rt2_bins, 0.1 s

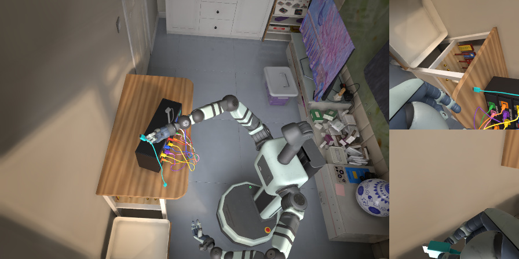R 732 -184 632, 77 42 48, 57 -12 -81, 2, tips 11 29 104, 15 48 106, 5 37 53, -9 36 47. L 557 136 187, -1 -98 18, -50 16 85, 15, tips 12 -20 105, 13 -59 106, 6 -37 62, -8 -34 55. Base. Camera 734 459 1658, -19 -52 -83, -96 26 5

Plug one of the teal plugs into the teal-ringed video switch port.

0 126 128 128 130 130 132 253 128 128 128 128 128 128 128 128 128 128 128 128 128 128 128 128 128 128 206 128 128 128 128 128 128 128 128 128 128 128 128 128 128 128
